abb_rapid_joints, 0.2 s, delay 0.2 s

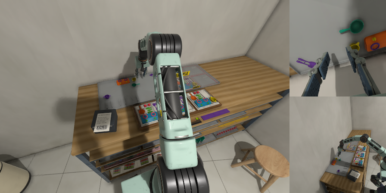R joints 13 48 5 66 0 46 -7, 739 -118 77, 34 -1 -94, 5 100 1, 47. Torso joints 264. Base. Camera -3 108 603, 67 -23 -70, -33 -94 0
MoveAbsJ [13.1,48.2,4.5,66.2,-0.5,45.7,-7.2], vmax, fine, tool0;
g_MoveTo 46.6;
Set_torso [263.6];
Set_base [0.0,0.0,0.0];

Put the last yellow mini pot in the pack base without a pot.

MoveAbsJ [5.5,56.3,0.8,53.2,-2.1,50.2,2.7], vmax, fine, tool0;
Set_base [-0.1,-0.2,0.0];
